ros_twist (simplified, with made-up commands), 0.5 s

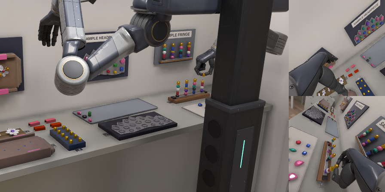R 459 -402 925, 2 5 -100, 31 95 5, 4, tips 18 33 106, 18 59 108, 7 45 64, -10 41 58, -22 41 52. L 355 401 1149, 0 0 -100, -100 0 0, 96, tips 15 12 123, 21 -106 124, 4 -106 125, -13 -107 122, -28 -104 102. Base. Camera -941 947 1434, 77 -55 -31, -57 -82 6

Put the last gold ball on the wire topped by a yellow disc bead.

right_twist: {linear: {x: 0.002, y: 0.001, z: -0.033}, angular: {x: 0.00, y: 0.00, z: 0.00}}
right_gripper: {position: 0.000}
right_thumb: {thumb_x: 0.000, thumb_y: 0.000, thumb_z: 0.000}
right_index: {index_x: 0.000, index_y: -0.002, index_z: -0.002}
right_middle: {middle_x: 0.000, middle_y: 0.001, middle_z: -0.003}
right_ring: {ring_x: 0.000, ring_y: 0.000, ring_z: 0.000}
right_little: {little_x: -0.001, little_y: 0.003, little_z: -0.003}
left_twist: {linear: {x: 0.000, y: 0.000, z: 0.000}, angular: {x: 0.00, y: 0.00, z: 0.00}}
left_gripper: {position: 0.096}
left_thumb: {thumb_x: 0.000, thumb_y: 0.000, thumb_z: 0.000}
left_index: {index_x: 0.000, index_y: 0.000, index_z: 0.000}
left_middle: {middle_x: 0.000, middle_y: 0.000, middle_z: 0.000}
left_ring: {ring_x: 0.000, ring_y: 0.000, ring_z: 0.000}
left_little: {little_x: 0.000, little_y: 0.000, little_z: 0.000}
cmd_vel: {linear: {x: 0.000, y: 0.000}, angular: {z: 0.000}}
